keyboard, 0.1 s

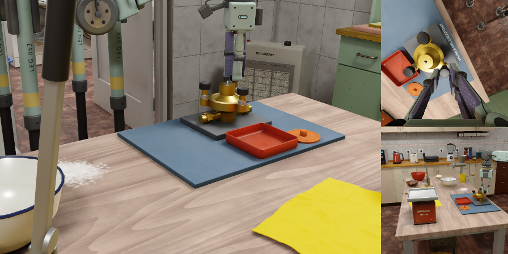R 103 254 994, 0 100 0, -9 0 100, 21. Camera 371, 1 36 93, 100 -2 0

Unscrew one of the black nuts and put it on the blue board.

> r4 x5
